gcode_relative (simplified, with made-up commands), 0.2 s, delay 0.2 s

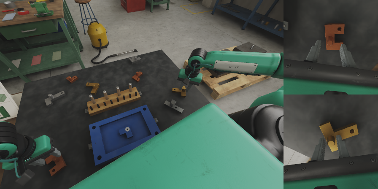R 383 -481 34, 0 0 -100, 79 61 0, 27. L 365 215 68, 0 0 -100, -1 100 0, 45. Base. Camera 118 -39 569, 52 -31 -79, -50 -86 0

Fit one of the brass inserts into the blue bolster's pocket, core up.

T1 G91 G1 X-0.1 Y-0.1 Z0.8 A0.0 B0.0 C0.0 S0.1
